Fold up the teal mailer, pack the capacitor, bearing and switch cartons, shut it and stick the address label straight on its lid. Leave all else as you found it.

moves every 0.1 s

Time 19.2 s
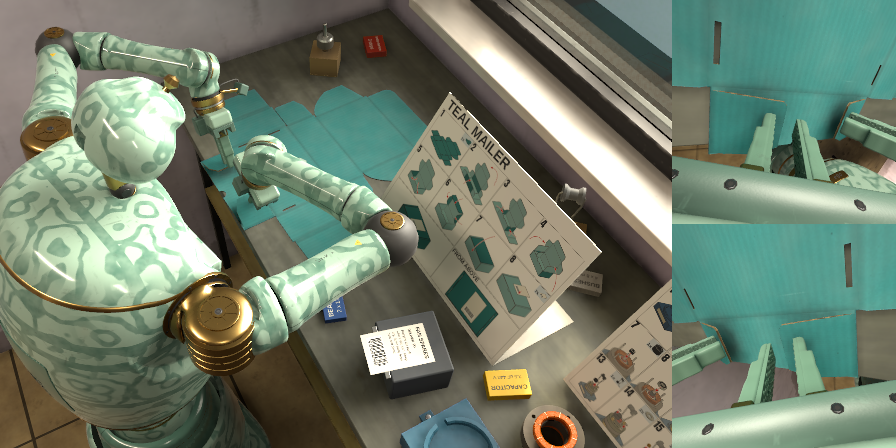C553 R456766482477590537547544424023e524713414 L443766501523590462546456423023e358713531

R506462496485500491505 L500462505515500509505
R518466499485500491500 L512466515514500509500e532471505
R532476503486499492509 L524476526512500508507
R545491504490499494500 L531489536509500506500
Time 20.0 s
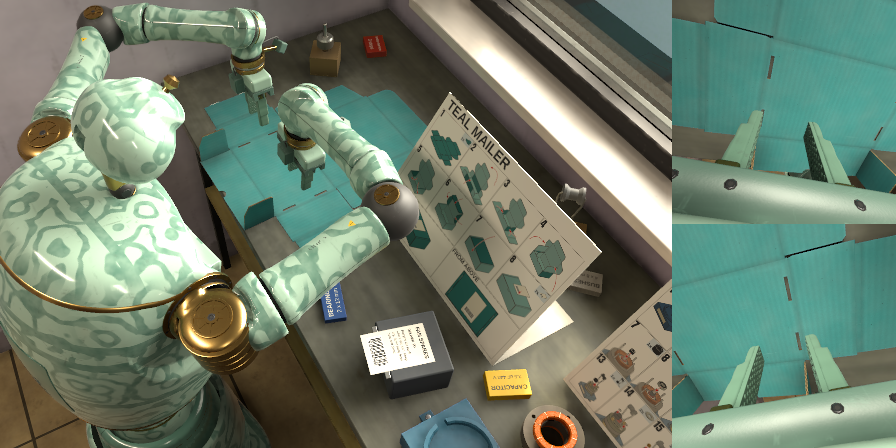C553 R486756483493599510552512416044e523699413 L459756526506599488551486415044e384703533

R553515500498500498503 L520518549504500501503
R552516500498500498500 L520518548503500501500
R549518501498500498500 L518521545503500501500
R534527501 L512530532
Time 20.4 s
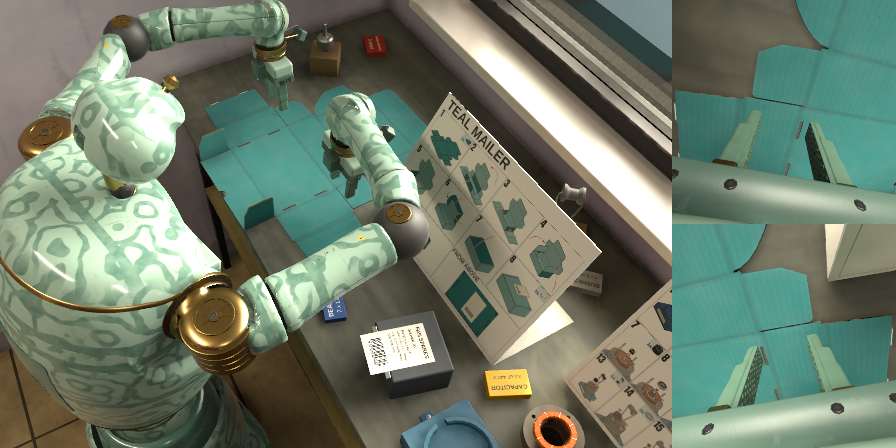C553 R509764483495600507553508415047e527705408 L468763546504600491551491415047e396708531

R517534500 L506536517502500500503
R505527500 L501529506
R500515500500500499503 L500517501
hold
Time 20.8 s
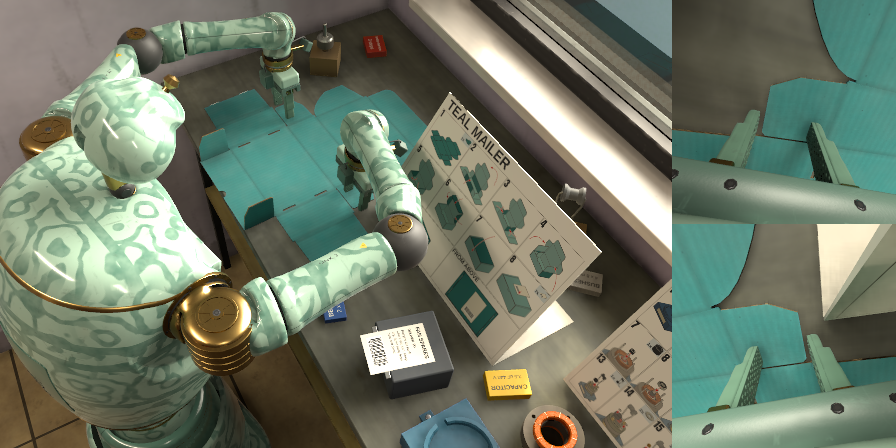C553 R513774483496600506553507415049e527711409 L470775550504600493551492414050e400714530

R499506499
L500502500
hold
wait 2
R498502503501502501500 L503500496
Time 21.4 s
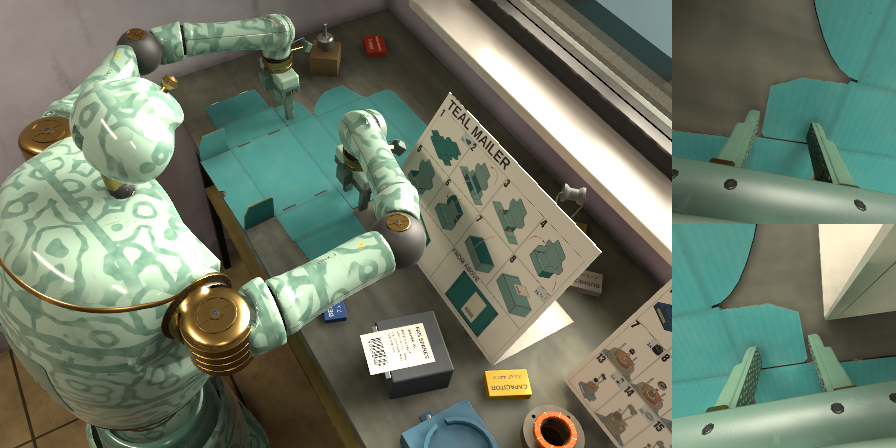C553 R513774483497600506553506415050e527711409 L470775550504600493551492414050e400714530

R496499506 L505499493500499500500
R496499506 L505498494
R497498504
R497496503501500501497 L501496497
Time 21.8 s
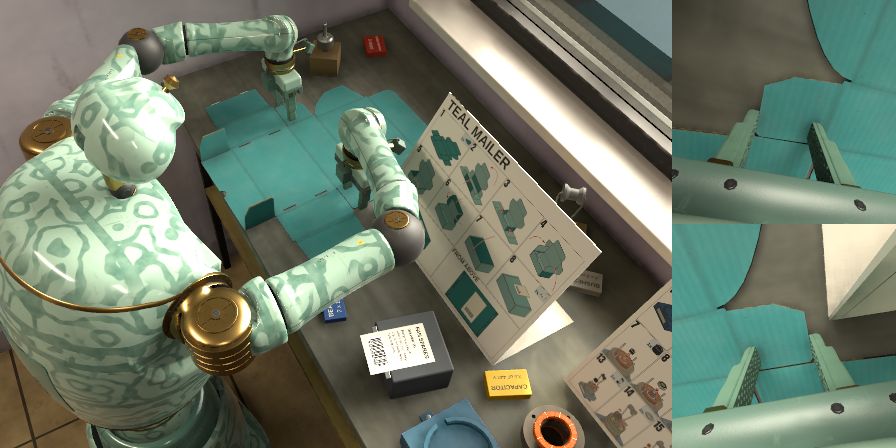C553 R513774484497600506552506415052e526711410 L471775549503600494552493415052e401714530

R497492503 L502492496
R496487503 L502488495
R494483505 L503485493
R492479508 L505481490
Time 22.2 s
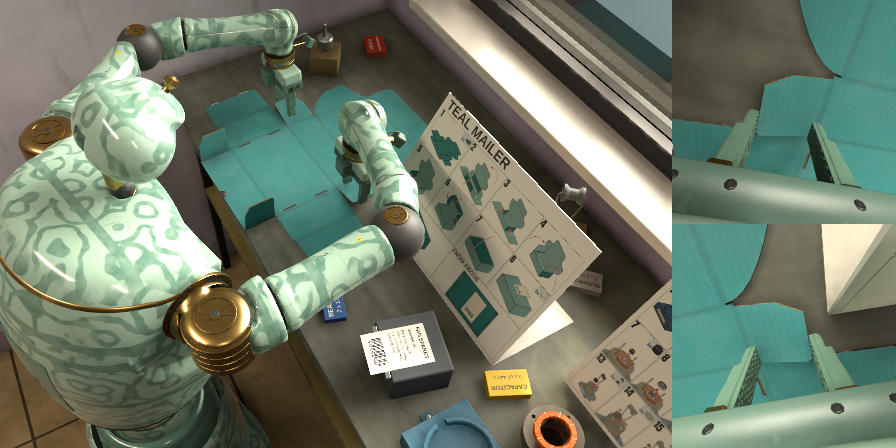C553 R513768485497600505552506414051e526708411 L471769548503600495552494415052e400711530

R490477512 L508478486
R488479516 L510479483
R486482519 L512483480
R485486522504500503500 L514488478496501497500
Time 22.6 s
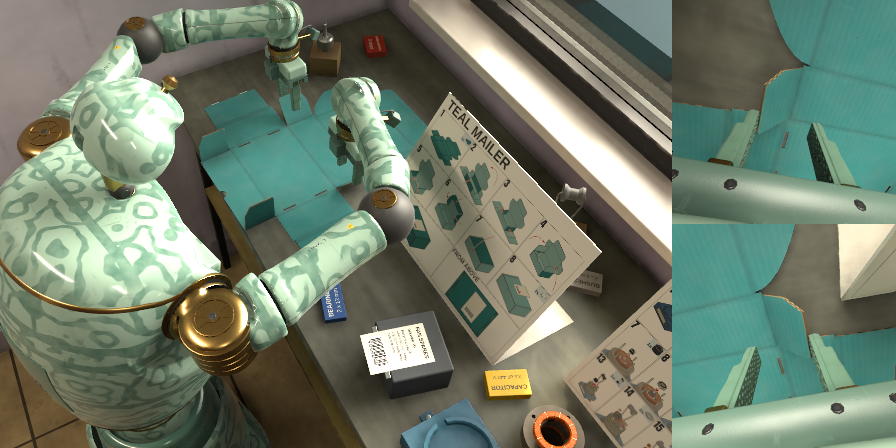C553 R509759491497600506551506414051e522703416 L475760542503600495552494415052e402706530

R483490525507500504493 L515492476493501496493
R483498526509500506500 L516499475491500495500
R483506526510500507490 L516506475489500494492
R484516525512500508500 L514515478487500492500
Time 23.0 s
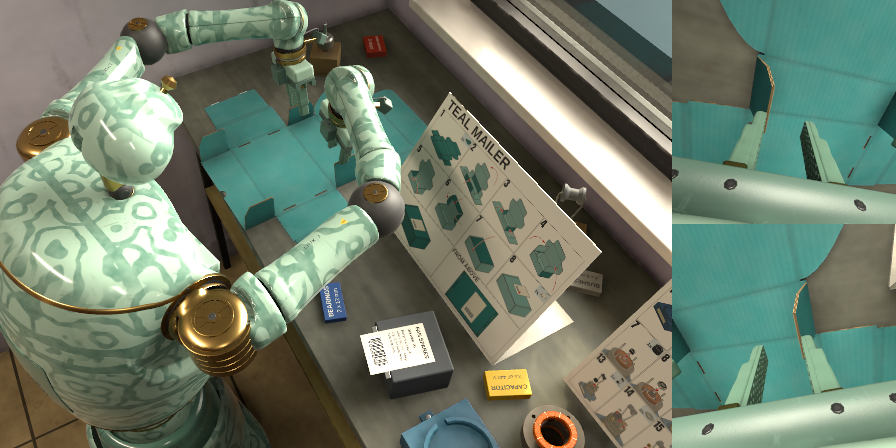C553 R503756501490598518550521416035e518704420 L481758532511598482551479417036e405706529

R486524521514500510491 L512522482485500491490
R490530514514500510500 L509529487485500491500
R493521511515500509493 L507522489486500491493
R495516505513500507500 L502518492489500493500
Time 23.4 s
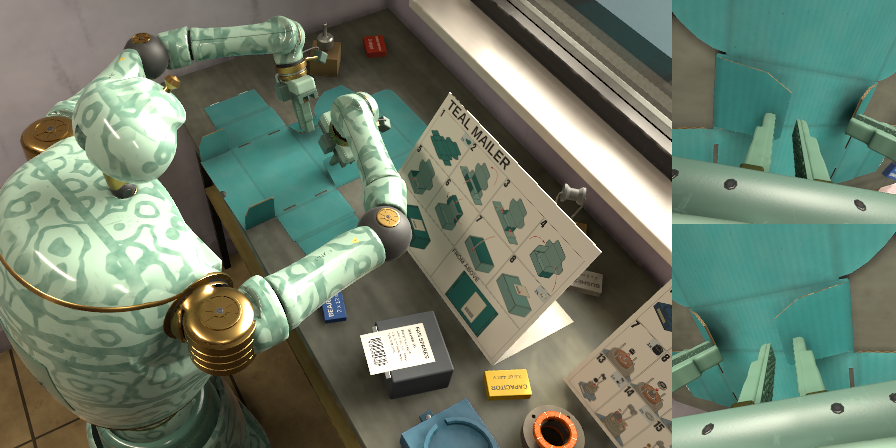C553 R499767507478590537547543423020e522716416 L485768526523590463547457423020e403716530

R497514502510500506500 L500515497491500494500
R499509501 L500510499
hold
hold
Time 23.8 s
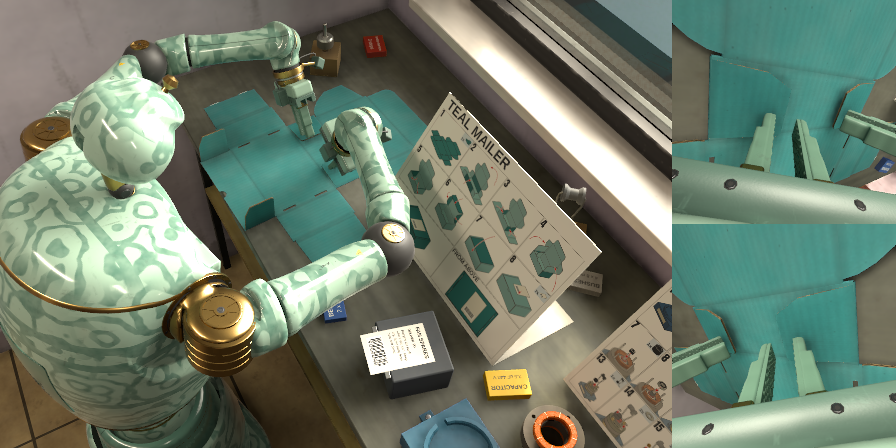C553 R499770508474587543545550426020e523722412 L485771526526587458545450426020e401721529

R501485498494500496500 L499485502506500504500
R503467497487500492505 L499467504513500508505e509467500
R503456497484500490500 L499455504516500510500
R502459493484499490505 L496459502516500510505
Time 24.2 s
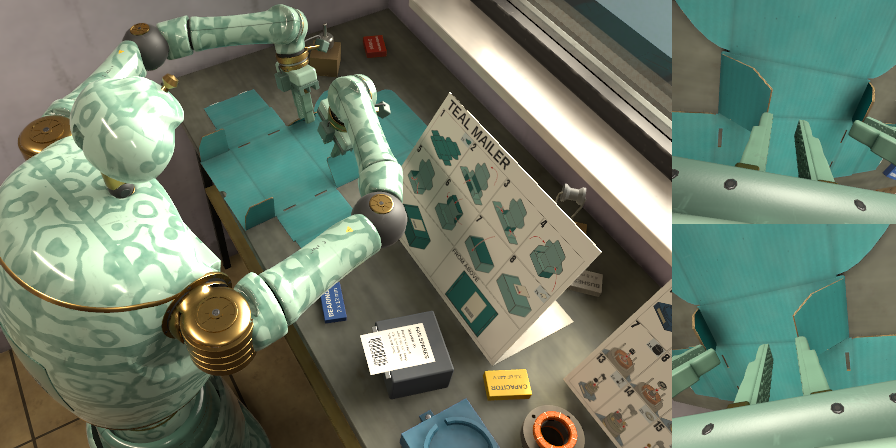C553 R500756506484595527549531419030e519710419 L485757528516595474550469419030e404710529

R500471481489493491500 L488476494513500508500
R497484468495485493503 L479494484510500506515
R495491461498482494500 L474502478509500506500
R493491461499481495504 L474503477508500506514
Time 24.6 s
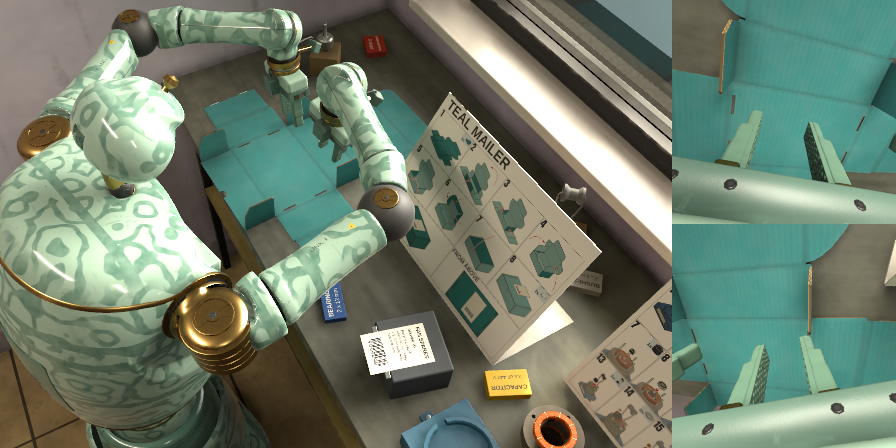C553 R499750494490598517567519429037e522702416 L476754521507599489552487415057e401702530

R491493466498481495500 L475505477507500505500
R489495471498481495503 L476509478507500504515
R487497477498481495500 L481517481506500504500
R485498481498481495503 L488524483504500503510
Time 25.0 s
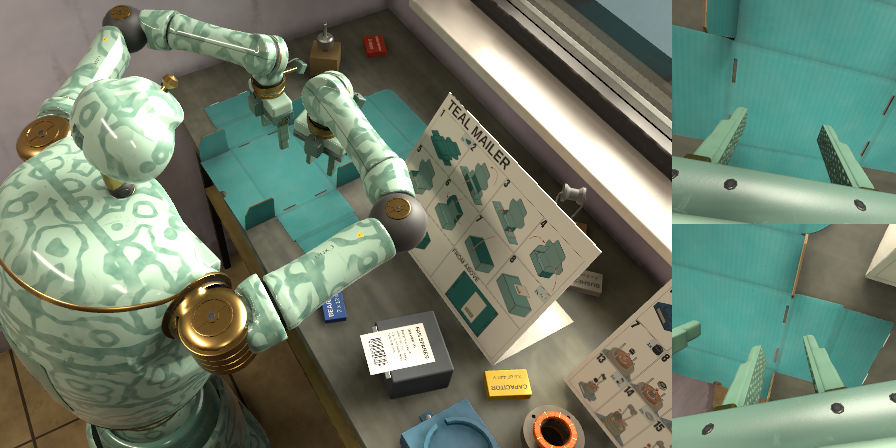C553 R494748482494599513586512450043e526699409 L467760512501600499552499415084e396700531

R484499485498481495500 L495530488502500502500
R483500487498481495503 L500532492501500501504
R482501489499481495500 L502530494
R482501490499482495503 L502525496
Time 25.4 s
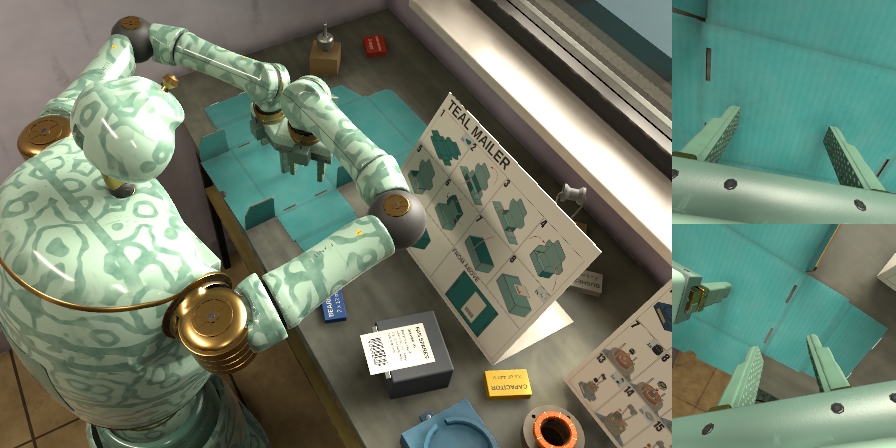C553 R487748477499600510597504475049e525698410 L467773509500600500552500415088e399706531

R482500490498482495500e495502508 L500519498
R482500490498482495504e495501508 L500512499
R483501491499482495500e495499507 L499510500500500501503
R483502492499481495500e494498508
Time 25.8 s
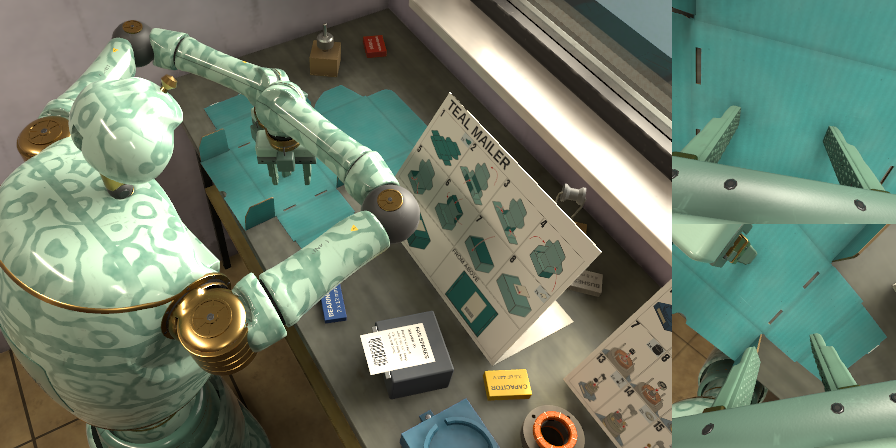C553 R479748473504600508600495502053e523698413 L467775509501600500552499415087e399709531

R483501492498481495500e493499509
R483501492498482495506
R483501492499482495500
R483501492499482495503
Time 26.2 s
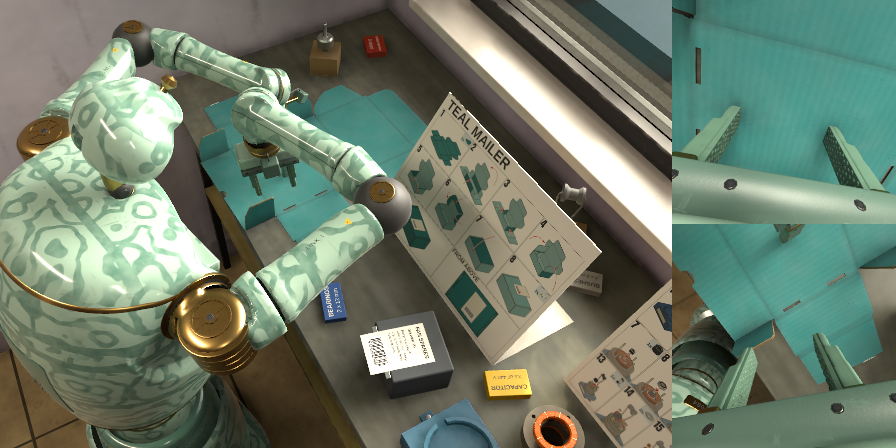C553 R471749469510599508595488529062e520698416 L467775509501600500552499415087e399709531

R483502492498482494500
R483504493498482495504
R485512494499487497500
R488518495500493498500
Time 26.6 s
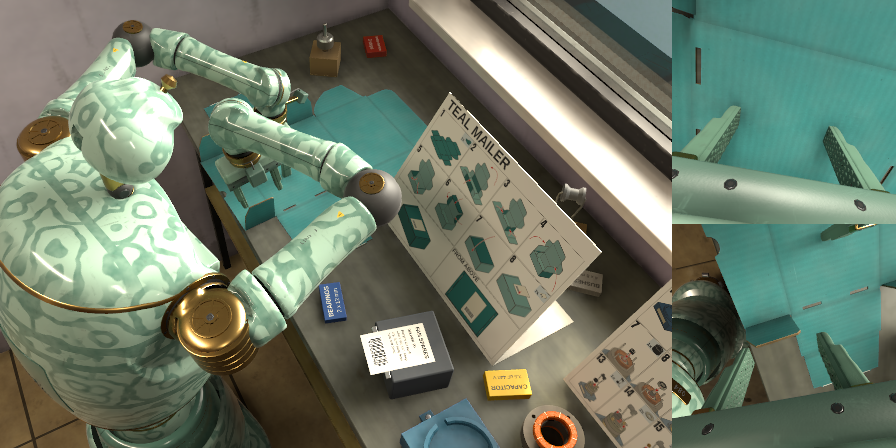C553 R464753466515598509585483549066e517698421 L467775509501600500552499415087e399709531

R493514497500497499500e497512505
hold
hold
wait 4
R501501501
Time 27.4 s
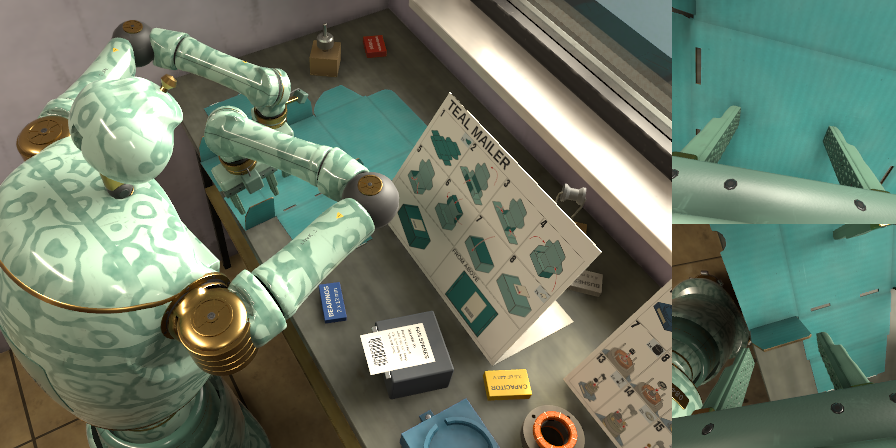C553 R463755466515598509584482550066e516701422 L467775509501600500552499415087e399709531

hold
R501500501
hold
hold
R503503502
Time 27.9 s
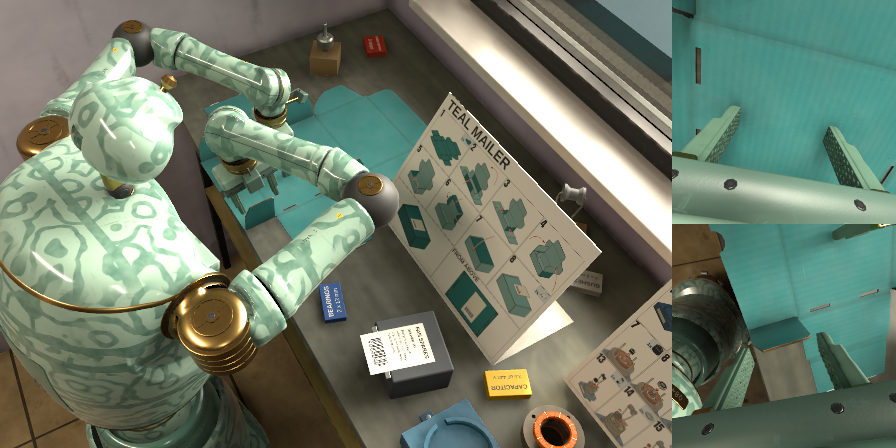C553 R463755466515598509584482550066e516701422 L467775509501600500552499415087e399709531

R505506504500499500500
R506507504
R507505504500499500500
R508500505
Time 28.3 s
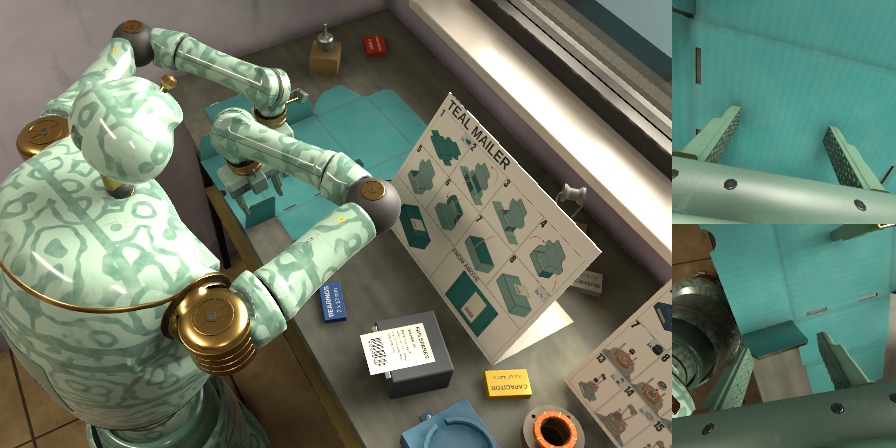C553 R466757467515598509584482552067e517704421 L467775509501600500552499415087e399709531

R511494508
R516491511500500500500
R521491513
R523493514
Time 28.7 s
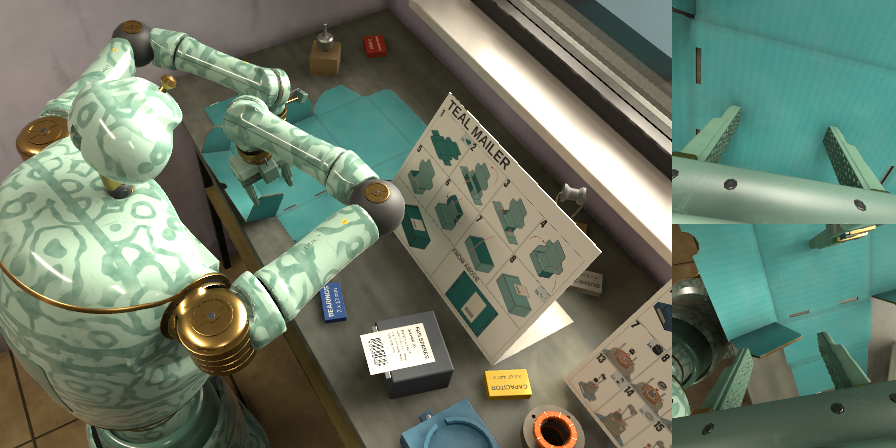C553 R471753471514599508584484552067e518703419 L467775509501600500552499415087e399709531

R525495515
R525499516e504508497
R525502516
R524506515
